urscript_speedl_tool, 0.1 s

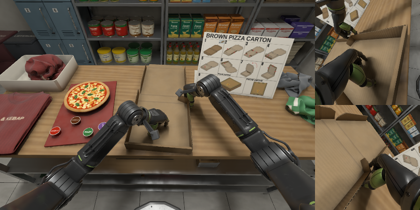R 152 540 495, 5 100 1, -24 0 97, 25, tips 13 18 125, 14 74 126, 7 43 75, -10 40 66, -22 39 59. L 5 560 343, 1 100 0, -76 1 -65, 47, tips 15 -4 124, 15 -87 126, 6 -43 74, -10 -41 66, -21 -39 60. Base. Head 0 49. Camera 577, 0 75 66, 100 0 0

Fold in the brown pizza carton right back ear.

speedl(in_tool([0.022, -0.018, 0.006, -0.07, -0.14, -0.64]), a=5) # right
rq_move(217) # right
set_thumb([-0.004, 0.039, 0.001]) # right
set_index([-0.004, 0.089, 0.006]) # right
set_middle([0.000, 0.000, 0.000]) # right
set_ring([0.000, 0.000, 0.000]) # right
set_little([0.000, 0.000, 0.000]) # right
speedl(in_tool([0.001, 0.008, 0.001, 0.00, 0.00, 0.00]), a=5) # left
rq_move(136) # left
set_thumb([0.000, 0.000, 0.000]) # left
set_index([0.000, 0.000, 0.000]) # left
set_middle([0.000, 0.000, 0.000]) # left
set_ring([0.000, 0.000, 0.000]) # left
set_little([0.000, 0.000, 0.000]) # left
set_base([0.000, 0.000, 0.00])
set_head([0.00, 0.00])
